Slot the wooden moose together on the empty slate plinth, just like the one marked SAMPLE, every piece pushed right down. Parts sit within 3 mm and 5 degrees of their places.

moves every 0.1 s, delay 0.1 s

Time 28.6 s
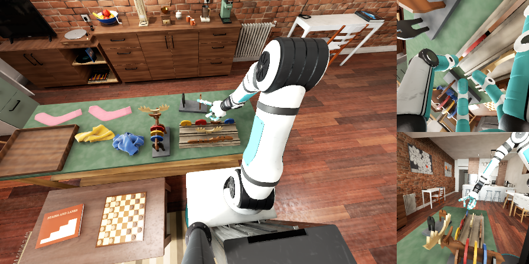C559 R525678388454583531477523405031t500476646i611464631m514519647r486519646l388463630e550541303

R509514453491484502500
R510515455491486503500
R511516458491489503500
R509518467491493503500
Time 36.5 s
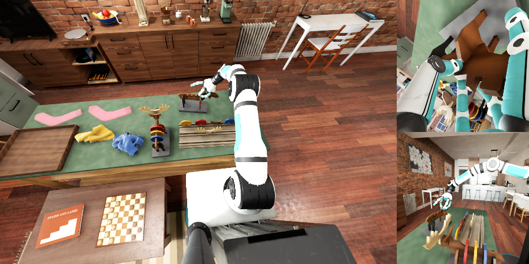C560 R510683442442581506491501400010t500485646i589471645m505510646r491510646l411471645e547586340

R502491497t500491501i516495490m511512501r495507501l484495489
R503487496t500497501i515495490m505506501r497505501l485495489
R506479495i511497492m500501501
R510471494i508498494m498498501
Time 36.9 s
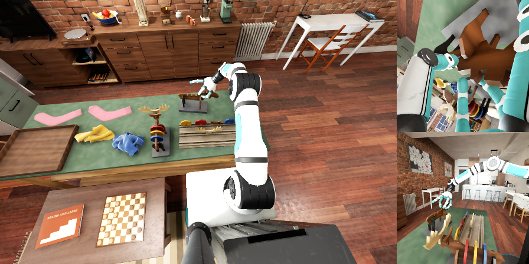C560 R510679442442581507491502400033t500475646i605466636m516521646r487518646l395466636e547583339

R519465489i504499496l496498497
R528465483499499500500
R536475476499498500500i502499498l498499498
R542489471499497500500
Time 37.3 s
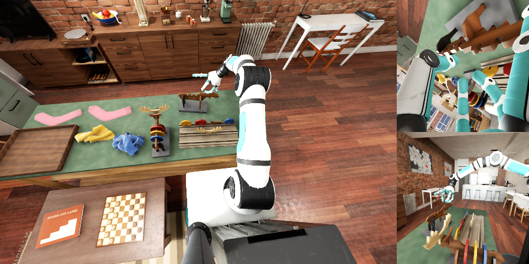C560 R518665439442581506491502400031t500477647i610465632m514520647r487519647l388463630e551573334

R545500469499496500500i504498496
R544508468500496500500i502499498
R542515468500497500500
R541518468499497499500
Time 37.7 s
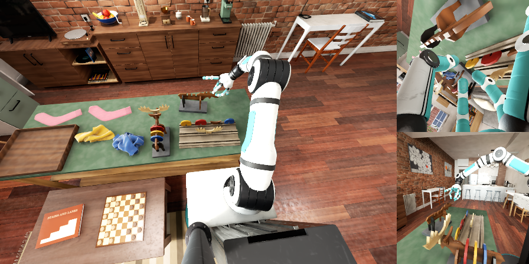C560 R536664426442581503496501400031t500477647i613463629m514519647r487519647l388463629e559565328

R540522468499496499500
R539524469499496499500
R538527470499497499500
R536529470500497499500
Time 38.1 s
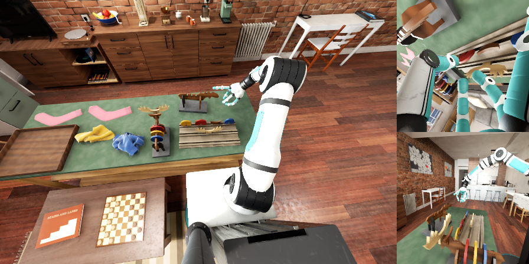C560 R554673413442582500501500400031t500477647i613463629m514519647r487519647l388463629e567564325

R532531472500497500500
R528532476499497500500
R521530482
R513526488
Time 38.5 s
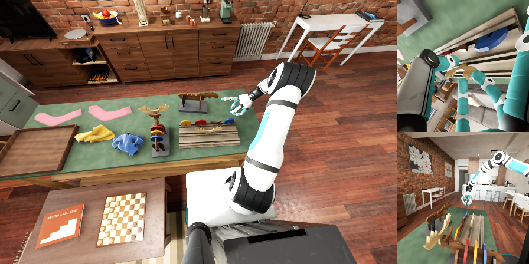C559 R568686402442582497505500400031t500477647i613463629m514519647r487519647l388463629e575568326

R506519493
R502512496
R500505498
hold
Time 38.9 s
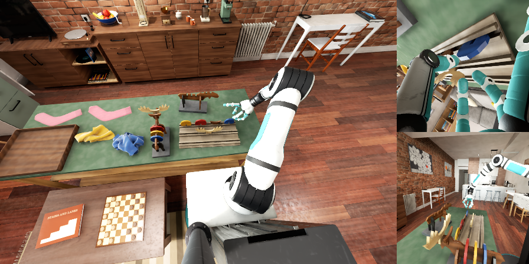C560 R571695399442582496506499400031t500477647i613463629m514519647r487519647l388463629e578572327

hold
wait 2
R499500498
R498500498
hold
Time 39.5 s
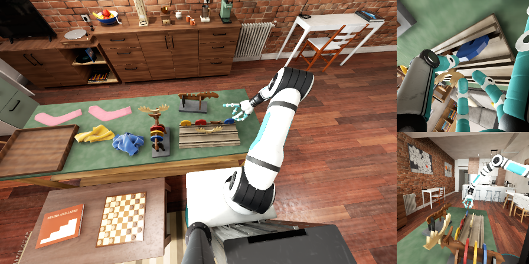C560 R571695398443582496506499400031t500477647i613463629m514519647r487519647l388463629e578572327

hold
hold
R501508499t500503500m498497500r502497500
R501517499t500505500m497496500r503496500
R501521499m497495500r503495500
